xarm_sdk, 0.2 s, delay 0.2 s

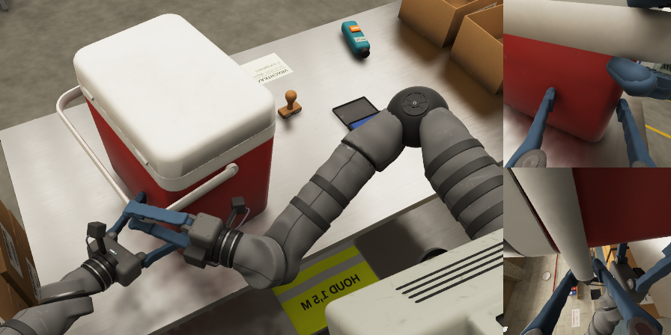R 487 242 1105, 68 74 -3, 2 -6 -100, 24. L 545 188 993, 55 -82 -17, -83 -55 0, 124. Camera -25 222 1822, 59 -22 -78, -35 -94 0
right.set_servo_cartesian([487.0, 242.1, 1104.6, -91.8, -3.3, -42.4])
right.set_gripper_position(162)
left.set_servo_cartesian([544.7, 188.4, 993.5, -178.5, -80.3, -57.9])
left.set_gripper_position(850)

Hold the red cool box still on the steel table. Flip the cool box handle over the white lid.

right.set_servo_cartesian([490.0, 232.2, 1176.5, -80.2, 15.9, -41.1])
right.set_gripper_position(150)
left.set_servo_cartesian([546.2, 186.3, 992.6, -179.3, -80.1, -57.3])
